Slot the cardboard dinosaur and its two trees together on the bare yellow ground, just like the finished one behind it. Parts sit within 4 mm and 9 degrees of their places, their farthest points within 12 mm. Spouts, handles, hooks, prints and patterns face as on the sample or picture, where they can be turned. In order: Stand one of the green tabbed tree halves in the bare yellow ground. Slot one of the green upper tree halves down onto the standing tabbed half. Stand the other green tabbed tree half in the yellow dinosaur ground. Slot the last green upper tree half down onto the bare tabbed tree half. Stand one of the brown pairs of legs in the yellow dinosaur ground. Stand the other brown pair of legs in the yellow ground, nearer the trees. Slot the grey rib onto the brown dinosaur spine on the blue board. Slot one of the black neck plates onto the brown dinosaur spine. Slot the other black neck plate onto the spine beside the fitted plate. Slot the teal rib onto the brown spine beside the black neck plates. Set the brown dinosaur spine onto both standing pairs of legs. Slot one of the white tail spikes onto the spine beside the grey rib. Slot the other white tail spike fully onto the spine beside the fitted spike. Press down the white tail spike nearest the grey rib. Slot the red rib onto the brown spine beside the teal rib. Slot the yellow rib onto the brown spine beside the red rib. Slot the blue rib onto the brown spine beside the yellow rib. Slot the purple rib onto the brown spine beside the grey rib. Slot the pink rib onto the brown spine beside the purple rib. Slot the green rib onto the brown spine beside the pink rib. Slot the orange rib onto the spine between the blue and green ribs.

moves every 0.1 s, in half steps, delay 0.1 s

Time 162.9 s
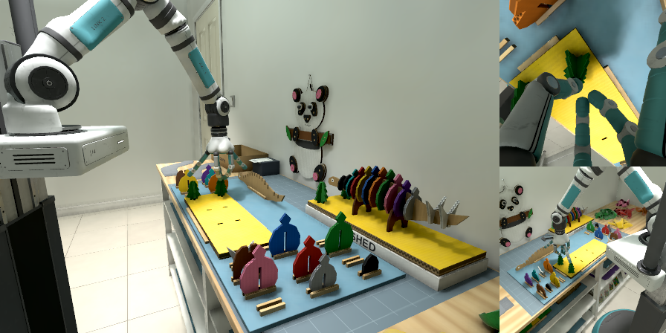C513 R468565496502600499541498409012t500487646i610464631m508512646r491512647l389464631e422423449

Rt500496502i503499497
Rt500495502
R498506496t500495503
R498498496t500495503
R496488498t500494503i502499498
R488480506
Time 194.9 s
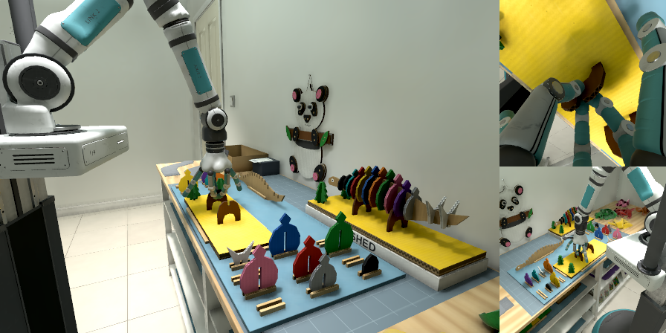C513 R467573466499600506537506407002t500489647i589471645m506506645r494507645l400467640e428420437

Rm500500499
Rt500500499m500501499r500501499
Rt500499499m501501499r499501499
Rt500497500m501502500r499501500
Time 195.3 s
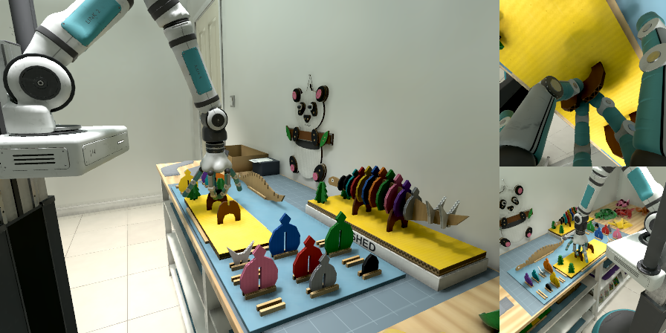C513 R467573466499600506537505407006t500487647i589471645m507507645r493508645l400467640e428420437

Rt500497500
Ri503499499l498500499
R498490498i513496492m500502501r499502501l493498495
R498480498i513496492m500502501l494498496
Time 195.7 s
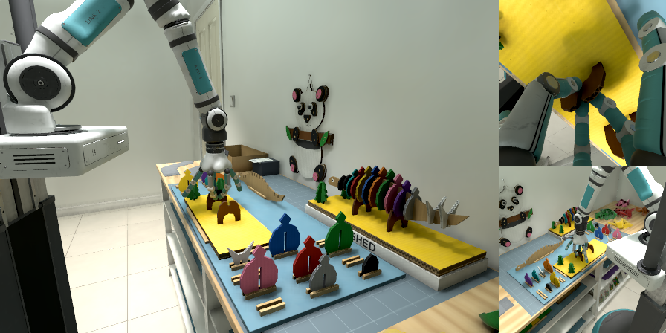C513 R467573466499600505537505407010t500484647i591471645m508509645r492509645l399467639e428420437

R498464496t500501500i513496492m500503501r499503501
R500448494i512496491l495498496
R509446480i509497492l493498493
R523452459l493498494
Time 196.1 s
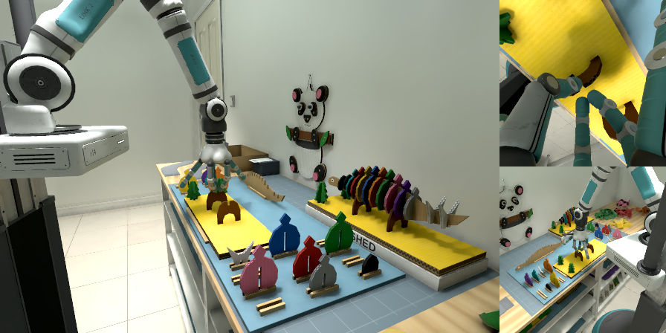C513 R467565466500600506537505407013t500485647i608465634m508512646r491511646l393465634e424416433

R538468435498498500500i502499498
R551482414
R561492400
R565496396498500500500
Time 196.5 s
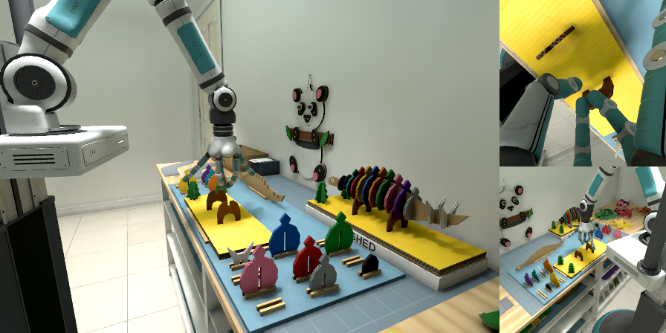C513 R477559450499600505538505408013t500485647i607465634m508512646r491512646l387463629e423413425

R565498394i504499497
R563500394498498498500
R563500394
R565498394496500498500i503499497
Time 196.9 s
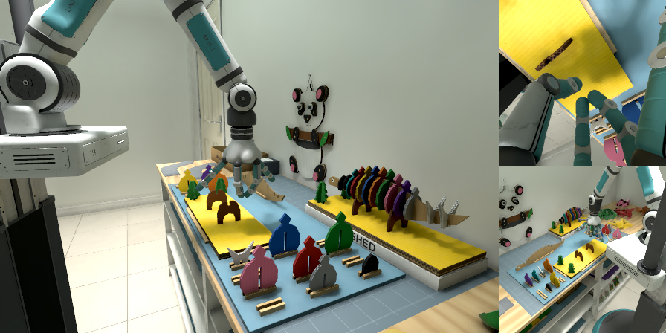C513 R491559427499600505539504408013t500485647i610465632m508512646r491512646l387463629e430415415

R565498394496500500500
R565498394496498500500i502499498
R565498394
R563500394
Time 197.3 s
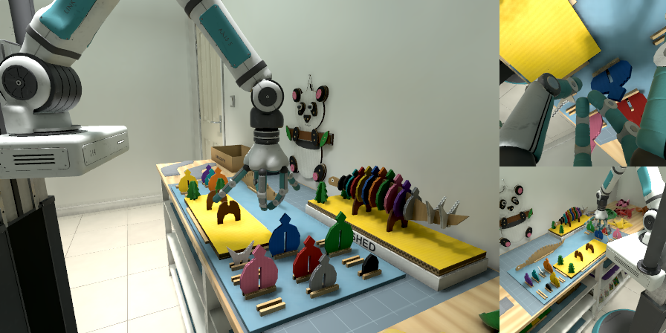C513 R506559404499600503539503408013t500485647i613464629m508512646r491512646l387463629e437420405

R563500396498498498500
R565498396
R561500400
R555502408498500498500
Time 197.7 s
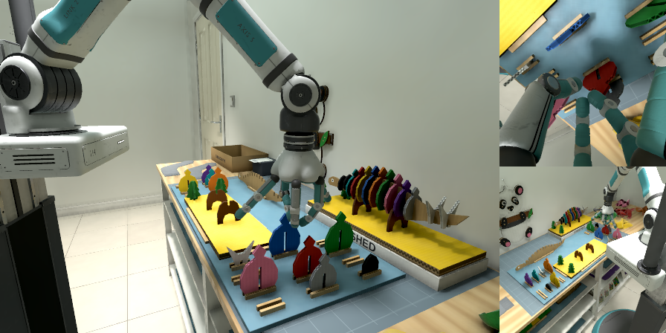C513 R520559381499600502540502408013t500485647i613463629m508512646r491512646l387463629e445427394

R544512427
R532522447
R517526469
R506522490
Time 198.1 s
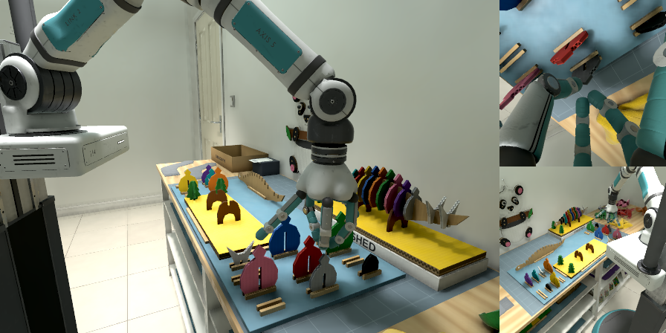C513 R529563366500600502540502408013t500485647i613463629m508512646r491512646l387463629e451437387

R500512500
R498504502
hold
hold
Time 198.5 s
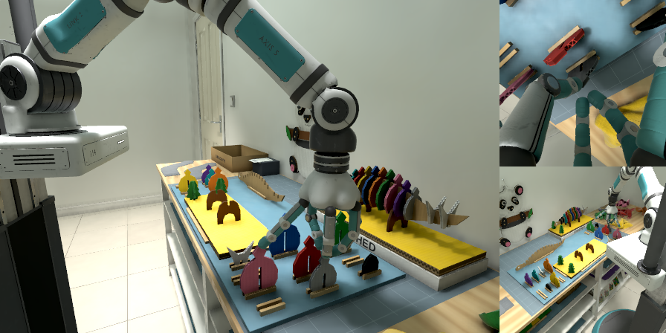C513 R530565366500600501540501408013t500485647i613463629m508512646r491512646l387463629e452439386

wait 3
R498498502
hold
hold
R498502502498500500500
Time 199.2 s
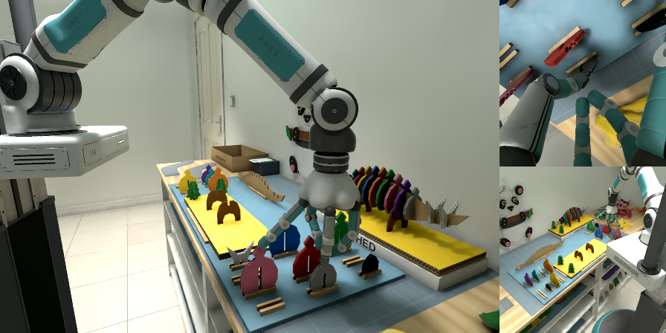C513 R530565366500600501540501408013t500485647i613463629m508512646r491512646l387463629e452439386

R498508504496500500500
R498512504
R498514502
R498514498
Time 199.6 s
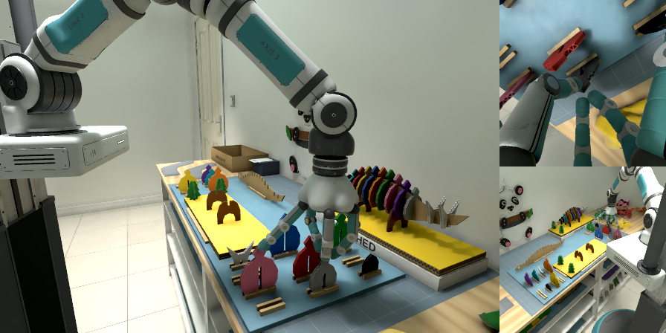C513 R530568367500600500540500408013t500485647i613463629m508512646r491512646l387463629e453440386

R498514498t500503499m499499500r501499500
R498510500t500506499m498496500r503497500
R498504500
R498500500t500505500m497496500r503496500
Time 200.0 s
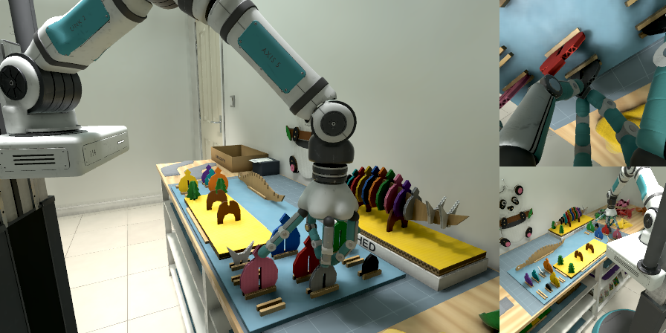C513 R530571366500600500540500408008t500489646i613463629m508510647r492510647l387463629e454442386

Rt500499500m499500500r503496500
Rt500508495i498501502m495494495r504494495l501500501
Rt500516489i495501504m491487490r509488490l504501504
Rt500523483i494502505m487483485r512484485l507502506
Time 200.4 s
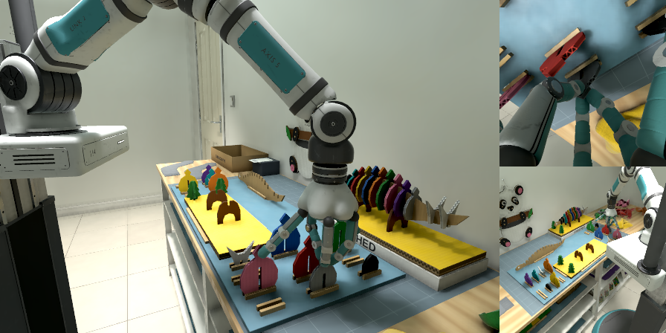C513 R530571366500600500540500408004t500490646i612464630m507508646r494508647l387464629e454442386

Rt500521485i494502505m488484487r512485487l507502506
R498496500i494502505l506502505
R498488500i494502505l506502505
R498474500i494502504l506502505
